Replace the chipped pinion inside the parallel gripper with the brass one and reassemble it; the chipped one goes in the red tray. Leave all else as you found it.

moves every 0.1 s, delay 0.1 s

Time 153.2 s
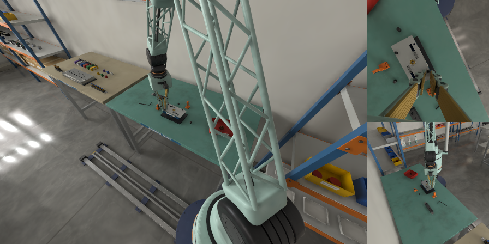C548 R465653421500600500409500459014e499478353 E479548

R497501497
R500501486
R505500477
R509500482
R510499497
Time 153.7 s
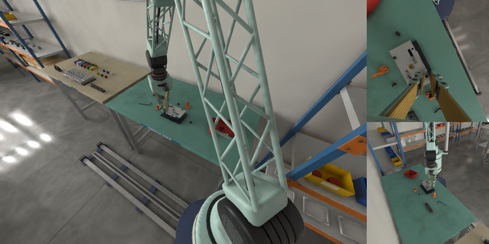C548 R467653415500600501409501459015e499475350 E479548

R505499516
R497500527
R490501520
R489502504
R495501484
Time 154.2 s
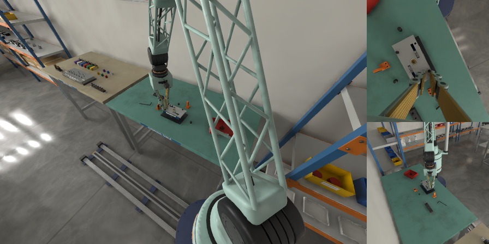C548 R465653422500600499409500459014e499478354 E479548

R504500473
R510500480
R510499497
R505499516
R497500526
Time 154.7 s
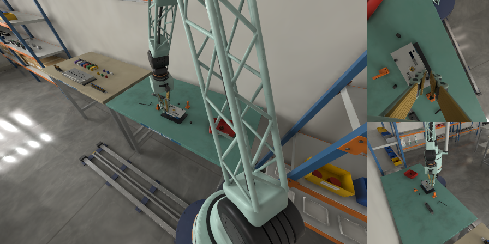C548 R468653418500600501409500458016e500476352 E479548

R490501519
R490501503
R496500484
R504500474
R510501480
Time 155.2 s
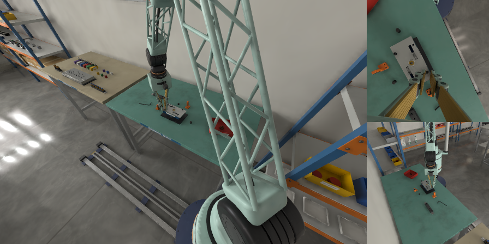C548 R466653417500600500409501459016e499476351 E479548

R510500496
R505500516
R497500527
R490501520
R489501504
